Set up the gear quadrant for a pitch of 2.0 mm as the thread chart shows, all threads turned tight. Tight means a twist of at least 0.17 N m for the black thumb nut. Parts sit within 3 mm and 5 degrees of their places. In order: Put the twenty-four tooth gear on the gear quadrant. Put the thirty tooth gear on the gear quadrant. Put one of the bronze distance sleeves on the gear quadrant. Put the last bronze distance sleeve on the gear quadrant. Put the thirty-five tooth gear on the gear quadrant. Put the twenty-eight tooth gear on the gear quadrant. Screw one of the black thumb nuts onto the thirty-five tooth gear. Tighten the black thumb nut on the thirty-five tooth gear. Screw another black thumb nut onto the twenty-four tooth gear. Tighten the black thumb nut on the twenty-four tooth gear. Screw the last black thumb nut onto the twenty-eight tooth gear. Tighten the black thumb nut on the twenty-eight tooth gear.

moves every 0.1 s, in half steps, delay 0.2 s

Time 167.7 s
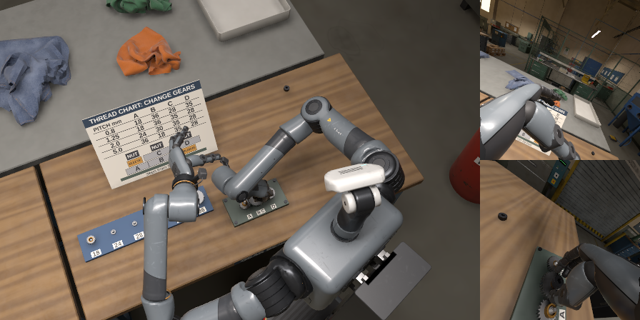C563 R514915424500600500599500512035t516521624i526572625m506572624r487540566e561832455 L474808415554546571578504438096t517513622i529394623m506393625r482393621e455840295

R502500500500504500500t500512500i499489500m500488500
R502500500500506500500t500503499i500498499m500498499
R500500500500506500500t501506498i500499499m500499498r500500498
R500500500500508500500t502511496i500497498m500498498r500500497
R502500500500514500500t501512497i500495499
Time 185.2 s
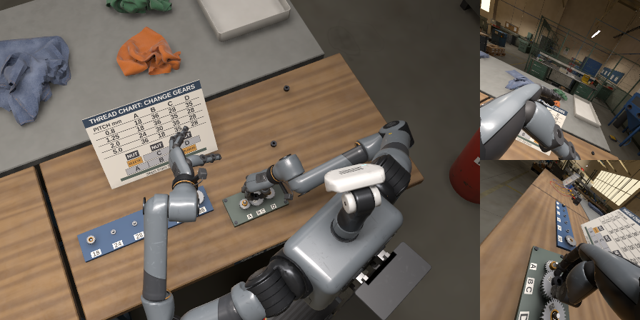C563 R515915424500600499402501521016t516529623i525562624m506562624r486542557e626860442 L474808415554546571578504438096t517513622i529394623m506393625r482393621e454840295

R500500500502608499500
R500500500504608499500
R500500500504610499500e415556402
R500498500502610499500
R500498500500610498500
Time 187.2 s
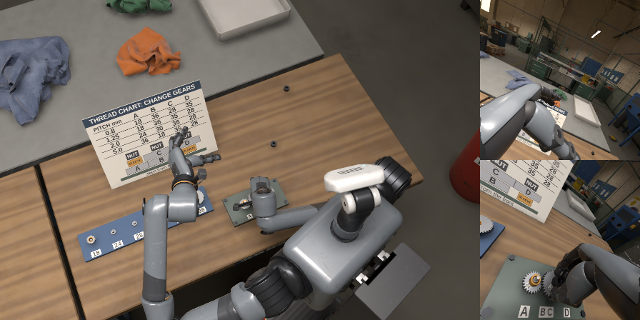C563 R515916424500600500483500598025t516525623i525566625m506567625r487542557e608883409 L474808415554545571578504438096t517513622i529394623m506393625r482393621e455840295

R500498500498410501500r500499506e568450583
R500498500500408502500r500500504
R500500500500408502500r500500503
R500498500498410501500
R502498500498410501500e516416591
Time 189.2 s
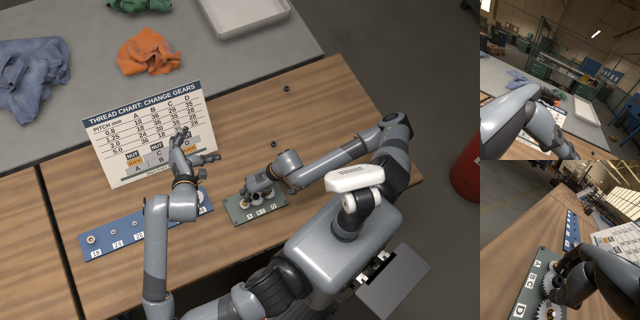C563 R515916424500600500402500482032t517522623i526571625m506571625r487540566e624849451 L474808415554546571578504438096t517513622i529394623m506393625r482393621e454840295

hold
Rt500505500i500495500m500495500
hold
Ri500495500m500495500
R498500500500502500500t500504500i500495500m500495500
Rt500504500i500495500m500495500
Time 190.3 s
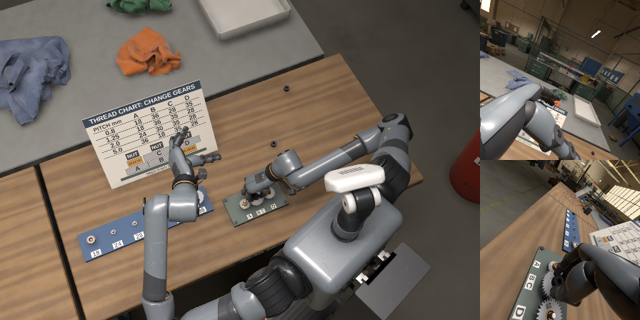C563 R515916424500600500401500483018t517527624i525562625m506561625r487540566e624850451 L474808415554546571578504438096t517513622i529394623m506393625r482393621e454840295

R500498500500508500500t504529489i499487495m500488494
R500498498500512500500i499486495m500487494r500500497
R500498500502522500500r500500497
R500498500500532500500
R500498502500538500500r500500497
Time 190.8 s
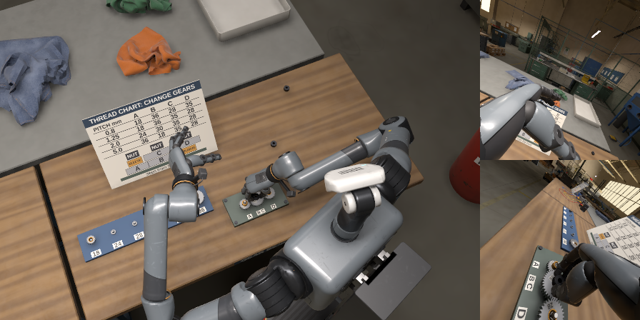C563 R515916424500600500400500494015t515530623i525561624m506561624r487540562e625853448 L474808415554546571578504438096t517513622i529394623m506393625r482393621e454840295

R500498502502540500500
R499498504502540500500
R501498504500540500500t509527490r500501498
R501498504500540498500
R502500500500538498500e490530467
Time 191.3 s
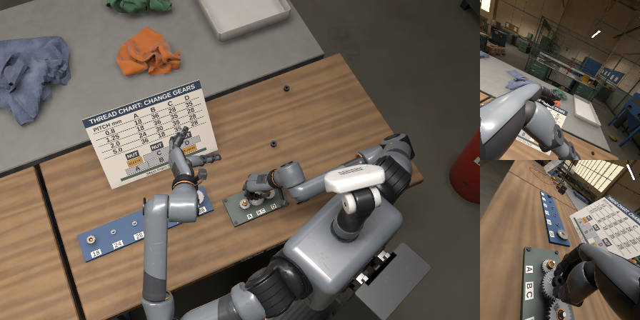C563 R515916424499600500404500529014t513530623i525562624m506559624r487540559e627863438 L474808415554546571578504438096t517513622i529394623m506393625r482393621e454840295

R500498498502538500500t510527490m500492496r500501499
R500498498502540500500
R500498498500540500500
R499498496500538500500t510526490m500495498r500501499
R497498495500534500500e478524472
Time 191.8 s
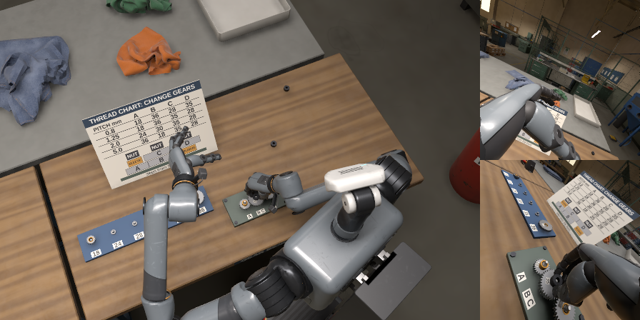C563 R516916425500600500421500562011t513531623i525563625m506555622r487542557e624872428 L474808416554546571578504438096t517513622i529394623m506393625r482393621e455840295

R497498495500528498500t510524491i499484495m500499500
R497498495500518498500
R497500495500508500500t511523491
R497500497t511522492
hold
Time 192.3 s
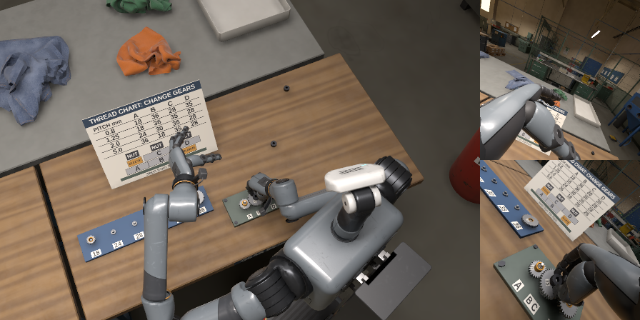C563 R516916425500600500436500577011t513532623i525564625m506555623r486543556e621876423 L474808415554546571578504438096t517513622i529394623m506393625r482393621e455840295

Rt512521492m500498499
R495500495t506511497i499492497m500499499
R494500492500498500500t499500500i500499500m500500501
R494500492498492500500t499499500i500501500m500501500
R494500492498486500500t500499500i500502500m500502500
R496500493498470500500t501499500i500502500m500502500
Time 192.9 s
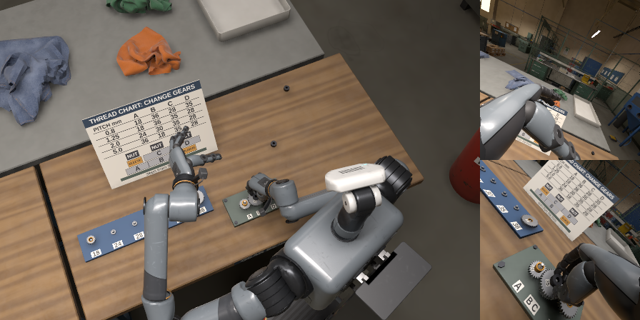C563 R516916425500600500435500576014t512530623i525565625m506556623r486543556e621876423 L474808416554546571578504438096t517513622i529394623m506393625r482393621e455840295

R496500493498448500500t501498500i500503500m500503500
R496500493500428500500t503494500i501506500m500511501r500499504e526446568
R495500495498418501500t503495500i500504499m500513501r500499505
R499500498498414501500i500501499m500512501r500499505
R502498500498412501500i500499500m500505501r500499505
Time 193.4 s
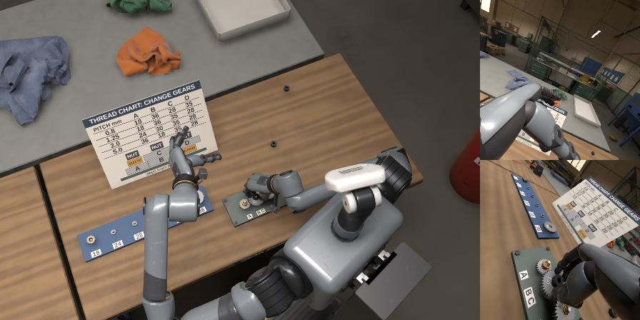C563 R515916424500600501407500536027t515525623i526570625m506566623r487542559e626865436 L474808415554545571578504438096t517513622i529394623m506393625r482393621e455840295

R503498503498434500500t501500500m500499500r500499505
R501498502498468500500m500497500r500499504
R500500500t501500501
hold
Rr500500501
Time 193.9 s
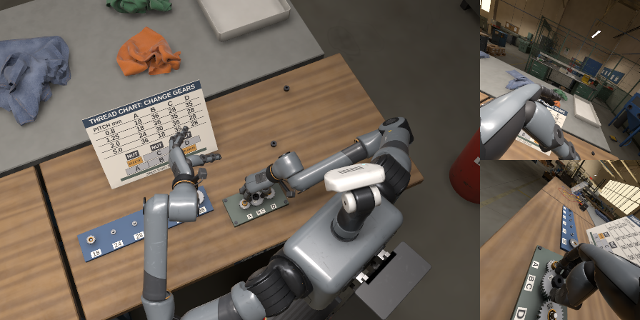C563 R515916424500600500401500489029t516524623i526570625m506569624r487540566e625852449 L474808415554546571578504438096t517513622i529394623m506393625r482393621e455840295

hold
hold
R501502502
hold
hold
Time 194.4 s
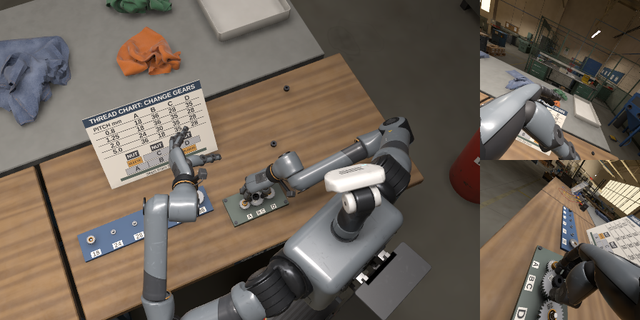C563 R515916424500600500401500490029t517524624i526570625m506569624r487540567e625852449 L474808415554546571578504438096t517513622i529394623m506393625r482393621e455840295

hold
R500500498t500506500i499494500m500496501
R501498496
Rt500506500i499494500m500495500
R500500500500502500500t500505500i499494500m500494500
Rt500500499i500498500m500494500
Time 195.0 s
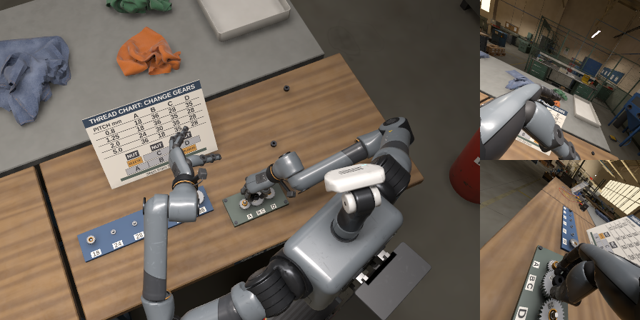C563 R515916424500600500401500490019t517529624i525564625m506565625r487540567e625852449 L474808415554546571578504438096t517513622i529394624m506393625r482393621e455840295

R500500500500502500500t501506498i500496499m500498499
R500500500500502500500t502517495i499491497m500494497r500500498
R500500500500504500500t503526491i499487495m500490494r500500497
R500500500500508500500t503526491
R500500500500512500500i499487495m500489495r500500497
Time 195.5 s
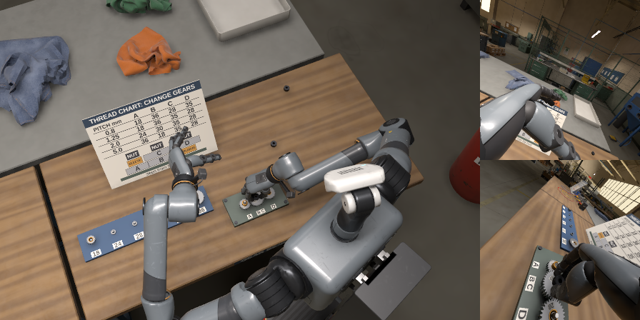C563 R515916424500600500400500491016t517530624i525562625m506563625r487540566e625852449 L474808415554546571578504438096t517513622i529394623m506393625r482393621e455840295

R500498500500522500500t504526490r500500497
R500498502502532500500t505529489i499486495m500487495r500500497
R500498502502538500500m500487494r500500497
R500500502502540500500r500500497e501534465
R499500504500540500500t508528489
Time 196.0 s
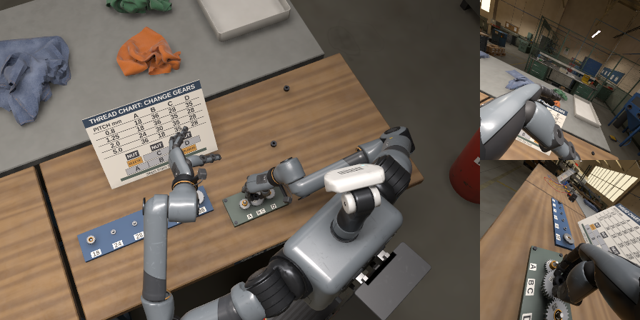C563 R515916424500600500401500515015t514531623i525561624m506563625r487540561e627860442 L474808415554545571578504438096t517513622i529394623m506393625r482393621e455840295

R500500506500540500500r500501498
R500500508502540500500
R502498509502540499500t507527490i499489496r500501498
R502498509502540499500
R504500509502540499500
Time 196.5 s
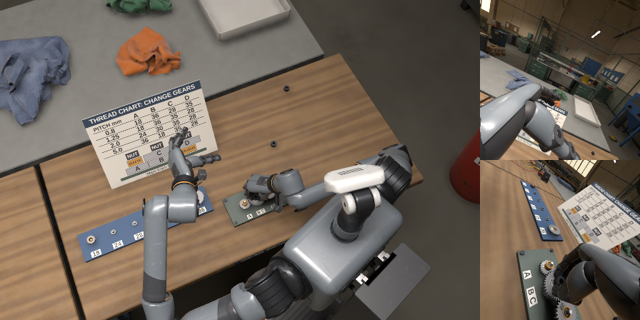C563 R515916423500600499413500549014t514532623i525559624m506564625r487541558e625869432 L474808415554545571578504438096t517513622i529394623m506393625r482393621e455840295

R504498509500536500500t508526490i499490496r500501499
R504498509500530500500
R504500507502518499500e490510491
R505500505502508499500
hold
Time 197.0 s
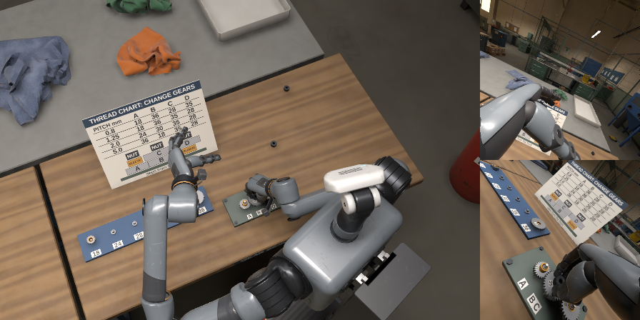C563 R515916423500600500430500571014t518532623i525560624m506564625r486543556e622875424 L474808415554545571578504438096t517513622i529394624m506393625r482393621e455840295

hold
Rt503520493i499491497m500489495
R505500505500496498500t501507498i500497499m500496499
R505500505500490498500t500499500i500501500m500501500
R505500505500480500500t500499500i500501500m500501500
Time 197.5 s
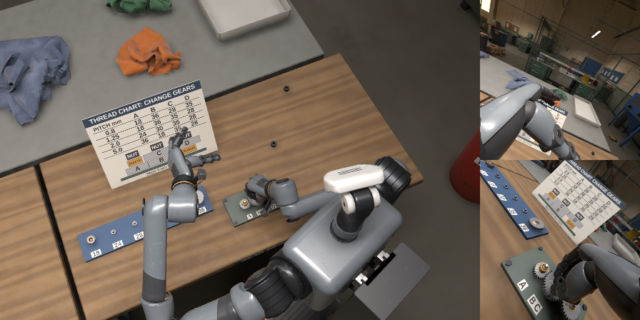C563 R514916423500600500430500571014t518532623i525560624m506564625r486543556e621875424 L474808415554545571578504438096t517513622i529394624m506393625r482393621e455840295

R505500503500460500500t500499500i500502500m500502500
R505500503500440500500t499498500i500502500m500502500
R503502503500424500500t499494500i500505500m500505500r500499502e522434576
R502502500498416500500t499494500i501506500m500503500r500499505
R500500500498414500500t499496500i501506500r500498508
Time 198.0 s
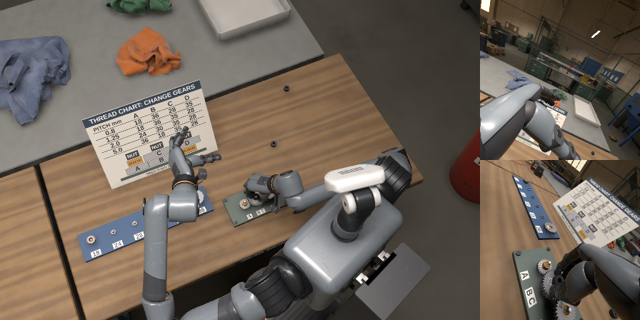C563 R515916424500600501407500536022t518528624i525565625m506568625r486542556e626865436 L474808415554545571578504438096t517513622i529394623m506393625r482393621e455840295

R500498500498420501500t499499500i500502500
R502498500498448501500r500499505 L499500498
R502498500r500500503
Rt500501500
hold
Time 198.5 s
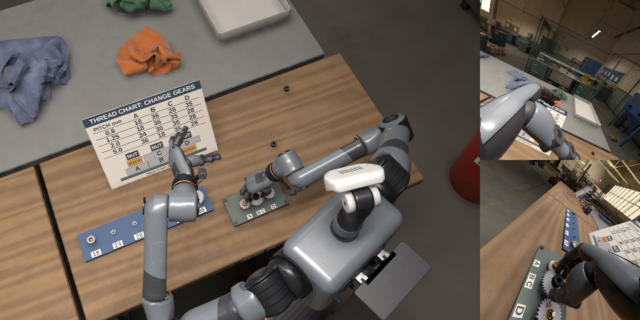C563 R515916424500600501402500482029t517524624i526569625m506569625r487540565e624850451 L474808415554546571578504438096t517513622i529394623m506393625r482393621e455840295

L502500500
hold
hold
R499500498
hold
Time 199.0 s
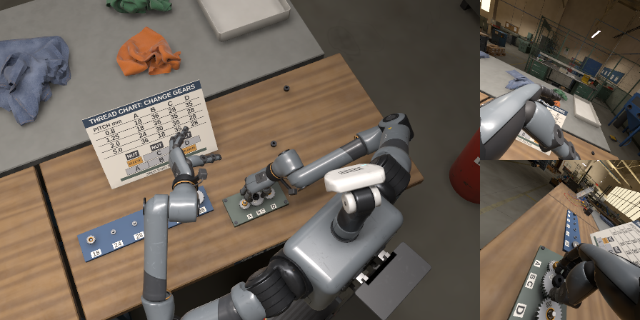C563 R515916424500600500402500482028t517525624i526569625m506569625r487540566e624849451 L474808415554546571578504438096t517513622i529394623m506393625r482393621e455840295

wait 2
Rt500503500i500497500m500497500
Rt500505500i500495500m500494500
R500500500500502500500t500505500
Rt500505500i500495500m500494500
Rt500499500i500495500m500494500
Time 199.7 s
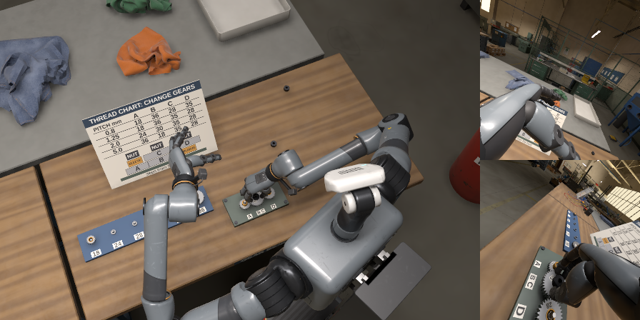C563 R515916424500600500402500482022t517528624i525566625m506565625r487540566e624850451 L474808415554546571578504438096t517513622i529394623m506393625r482393621e455840295

R498500500500502500500t500499500i500495500m500499500
R500500500500504500500t501511497i500496499m500495498
R502500500500506500500t502524492i499492497m500491495r500500497
R502500500500510500500t503532488i499488495m500487493
R500498500500516500500t503529489r500500497
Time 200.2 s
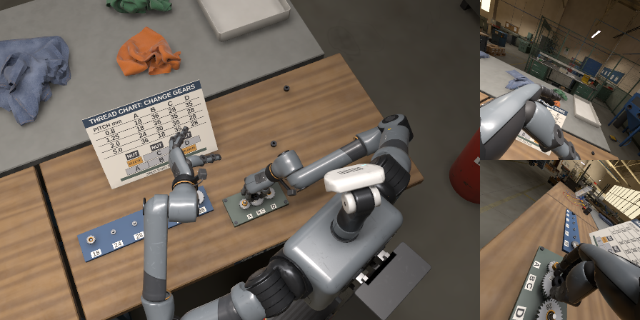C563 R515916424500600500401500484018t517528624i525562625m506562625r487540566e624850450 L474808415554545571578504438096t517513622i529394624m506393625r482393621e455840295

R498498500500526500500i499486495m500486494r500500497
R498498501500534500500i499487495
R500498502502538500500r500500497
R500498502502540500500e502534466
R499498504500540498500t508528489i499489496r500501497
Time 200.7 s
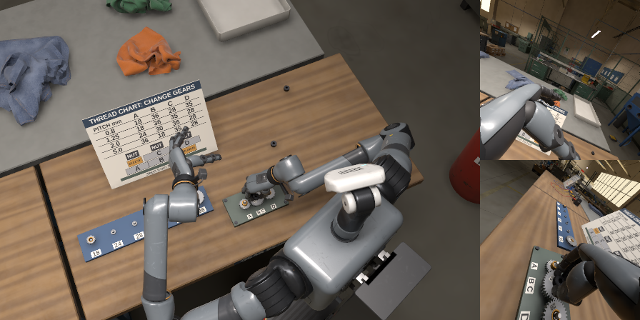C563 R515916424500600499400500507014t514531623i525561624m506562625r487540561e627858443 L474808415554546571578504438096t517513622i529394623m506393625r482393621e455840295

R501498504500540498500
R501498504502540500500t510527490r500501498
R501498504502540500500
R502498500500540500500t511527490m500489495r500501499
R500500498500540500500
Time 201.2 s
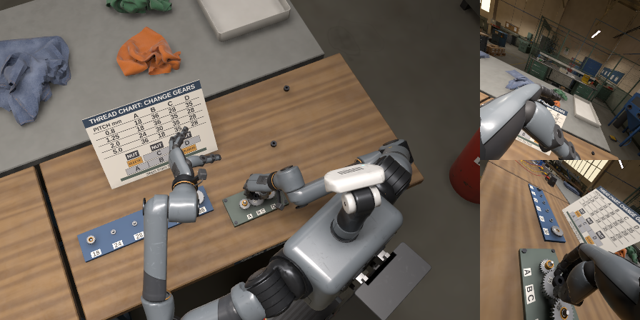C563 R515916425500600500409500542014t513531623i525562624m506559624r487542558e626867433 L474808415554546571578504438096t517513622i529394623m506393625r482393621e455840295

R499498496500538500500t510525491m500494497r500501499
R498498493500536500500t511525491i499486495m500497498
R496498493500532500500t510524491i499485495m500498499
R496498493500524500500m500499500e478518482
R493498494500514500500
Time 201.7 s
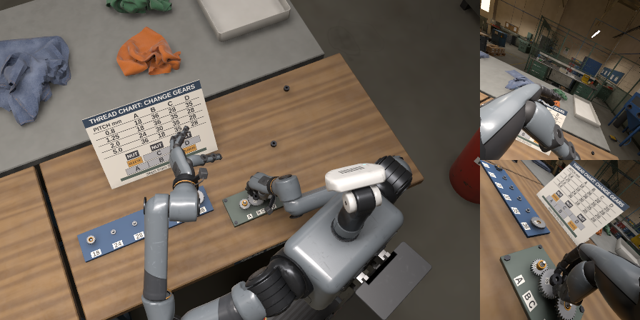C563 R516916425500600500430500571011t514532623i525564625m506555622r486543556e622875423 L475808416554546571578504438096t517513622i529394623m506393625r482393621e455840295

Rt511523491
hold
hold
R493500494498496500500t508517494i499488496m500499499
R492500492498494500500t503506499i500496499m500499500
